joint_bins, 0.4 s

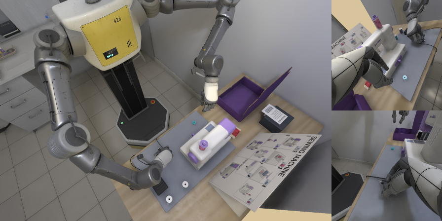R joints 71 35 -122 59 -8 55 93, 552 -111 30, -51 3 -86, 9 100 -2, 0, tips 18 39 122, 19 60 123, 7 47 74, -11 44 66. L joints 59 73 -89 126 35 -33 62, 548 199 167, -7 -12 -99, -84 55 -1, 13, tips 15 -30 134, 16 -71 135, 7 -46 80, -10 -43 71. Torso joints 783. Base. Camera 805 -187 901, -44 26 -86, 62 78 -8

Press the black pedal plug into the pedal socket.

131 147 133 168 134 74 166 0 128 128 128 128 128 128 128 128 126 128 129 126 128 128 128 128 128 128 128 30 128 128 128 128 128 128 128 128 128 128 128 128 128 128 128 128
